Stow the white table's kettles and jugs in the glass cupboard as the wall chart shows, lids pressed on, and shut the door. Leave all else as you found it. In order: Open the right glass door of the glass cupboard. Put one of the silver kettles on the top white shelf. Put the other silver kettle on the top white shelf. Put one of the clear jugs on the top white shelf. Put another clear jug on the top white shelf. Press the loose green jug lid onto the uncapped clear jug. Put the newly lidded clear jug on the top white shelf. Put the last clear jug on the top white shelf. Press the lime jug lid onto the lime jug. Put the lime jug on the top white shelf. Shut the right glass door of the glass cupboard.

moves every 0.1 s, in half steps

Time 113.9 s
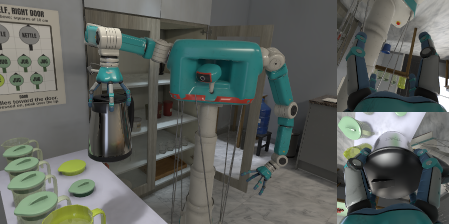C516 R451543440500600500595500533109t500436624i561500623m500559623r439500623e420488507 L625682534430570485571565473126t500573623i573500623m500427623r427500623e662573553

R532402493500480500500i438502483m498439481r562502482e519462485
R527410494501480499500i438502483m498439481r562502482e521460487
R521426497500484500500i438502483m498439481r562502482e518472487
R514444498500490500500i438502483m498439481r562502482e512484492
R508468500i438502483m497439481r562502482e507492493
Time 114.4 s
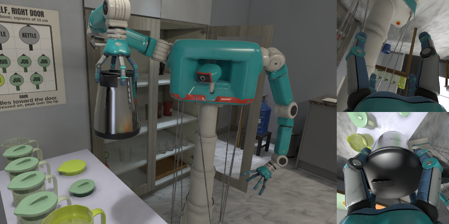C516 R457523438500600500588500547109t500436624i561500623m500559623r439500623e424480503 L625682534430570485571565473126t500573623i573500623m500427623r427500623e662573553

Ri438502483m497439481r562502482e503496497
Ri438502483m497439481r562502482
Ri438502483m497439481r562502482
Ri438502483m497439481r562502482
Ri438503483m497439481r562502482 B499500497
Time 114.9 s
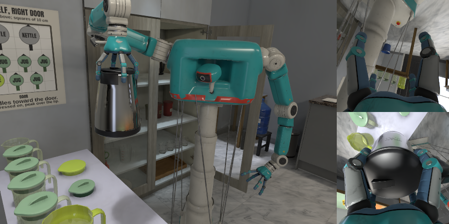C516 R457522438500600500588500547109t500436624i561500623m500559623r439500623e425479503 L625682534430570485571565473126t500573623i573500623m500427623r427500623e662573553

Ri438503483m497438481r563503482 B497500492
Ri438503483m497438481r563503482 B495500485
Ri438503483m497438481r563503482 B493500478
Rt500541498i438503483m497438481r563503482 B490499472
R500492506i438503483m497438480r563503481 B488498467
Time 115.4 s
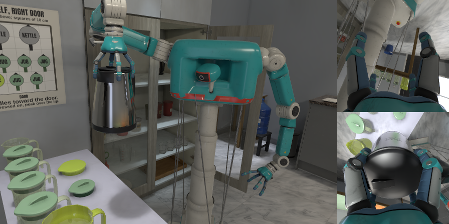C516 R452522448500600500591500542109t500436624i561500623m500559623r439500623e423479513 L625682534429570489569565468126t500573623i573500623m500427623r427500623e664573550

Ri438503483m497438480r563503481 B486498461
R499494501i438503483m497438480r563503481 B485497453
Ri438503483m497438480r563503481 L499498499 B483497446
R500494503i438503483m497438480r563503481 B481496438
Ri439503483m497438480r563503481 B479495430
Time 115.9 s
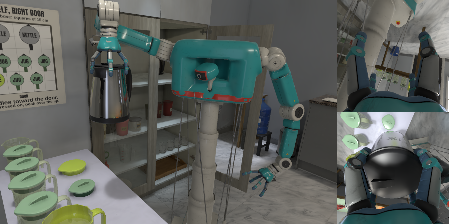C516 R442522473500600500596500528109t500436624i561500623m500559623r439500623e423479540 L625682532428570499564565459126t500573623i573500623m500427623r427500623e666573543

Ri439503483m497438480r563503481 B477495420
R500494503i439503483m497438480r563503481 B475494410
Ri439503484m497438480r563503481 B473494403
R501494503i439503484m496438480r563503481 B472493398
Ri439503484m496438480r563503481 B470492394
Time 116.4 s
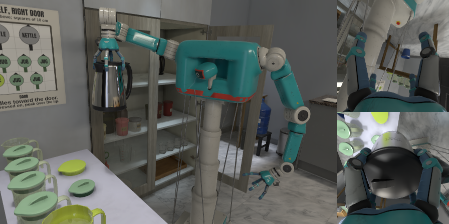C516 R431522513500600500600500506109t500436624i561500623m500559623r439500623e428479581 L624682528430570515553565445126t500573623i573500623m500427623r427500623e666573531

Ri439503484m496438480r563503481 L501498498500502500500 B468492390
R501494503i439503484m496438480r563503481 B467491387
Ri439503484m496438480r563503481 L500498500 B466489386
Ri439503484m496438480r563503481 B465488385
Rt499541498i439503484m496438480r563503481 B465487383
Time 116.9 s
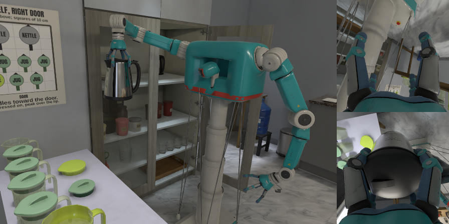C516 R432522566500600500597500476109t500436624i561500623m500559623r439500623e448479631 L620682523438570536534565432126t500573623i573500623m500427623r427500623e661573513

Rt499541498i439503484m496438480r563503481 B465485382
Rt499541498i439503484m496438480r564503481 B466484382
R500494500i439503484m496438479r564503480 B466482382
Ri439503484m496438479r564503480 B467482382
Rt499540498i439504484m496437479r563503480 B469480383
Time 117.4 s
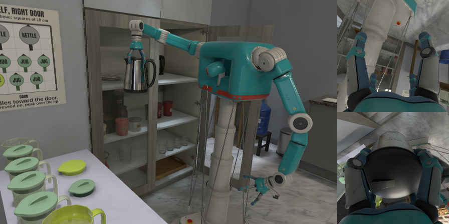C516 R450522619500600500585500447109t500436624i561500623m500559623r439500623e486479676 L615682519453570553511565425126t500573623i573500623m500427623r427500623e651573497

Rt499540498i439504484m496438479r563503481 B471479386
Rt499540498i439504484m496438480r563503481 B472478387
Rt499540498i439504484m496438479r563503481 L500498500 B474478388
Rt499540498i439504484m496437479r563503481 B477477391
Rt499540498i439504484m496437479r563504481 B478476394
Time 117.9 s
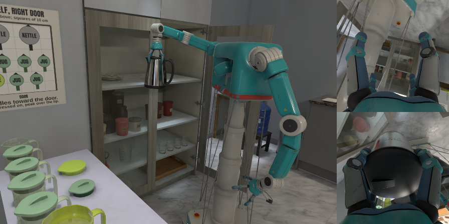C516 R479522661500600500566500425109t500436624i561500623m500559623r439500623e530479705 L609682518470570565489565425126t500573623i573500623m500427623r427500623e637573486

Ri439504485m496438480r563504481 B478476398
Ri440504485m496438480r563504481 B479476402
Ri440504485m496437480r563504481 B480474408
Rt499540499i440504485m496437479r563504481 B481473412
R497496500t499540499i440504485m496437480r563504481 B482473415
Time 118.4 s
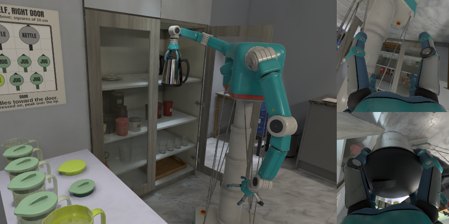C516 R508522687500600500547500412109t500436624i561500623m500559623r439500623e570479718 L603682518485570570472565429126t500573623i573500623m500427623r427500623e622573481

R499494498t499540499i440504485m496438480r563504481 B484472419
Rt499540499i440504485m496438480r563504481 L501498499 B485472426
Rt499540499i440504485m495438480r563504481 B486471432
Rt499540499i440504485m495438480r563504481 B488470437
Rt499540499i440504485m495438480r563504481 B490470443
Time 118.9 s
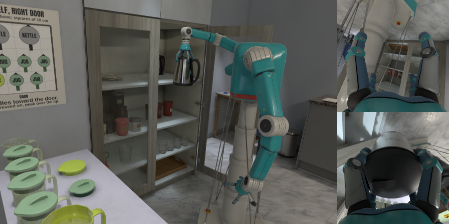C516 R530522700500600500533500406109t500436624i561500623m500559623r439500623e597479722 L599682519496570571462565434126t500573623i573500623m500427623r427500623e612573479

Rt499540499i440504485m495438480r563504481 L500498500 B492469451
R498494499t499540499i440504485m495438480r563504481 L501498498500498500500 B494468462
R500494497t499540499i440504485m495438480r563504481 B496467475
R497494498t499540499i440504485m495438480r563504481
Rt499540499i440504485m495438480r563504481
